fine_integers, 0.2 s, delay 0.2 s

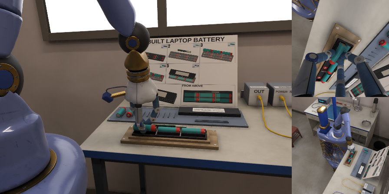R 372 -162 43, 23 2 -97, 97 4 23, 10, tips 0 -24 147, 6 5 146, -6 5 146. Base. Camera -195 -334 315, 91 27 -31, 26 -96 -5
37191,-16183,4259,20571,21448,2591,973,0,-2374,14673,572,459,14617,-594,462,14608,0,0,0

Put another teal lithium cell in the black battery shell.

37195,-16196,3525,20546,21590,2647,0,0,-1197,14203,-621,-332,13823,593,-320,13822,1,1,2
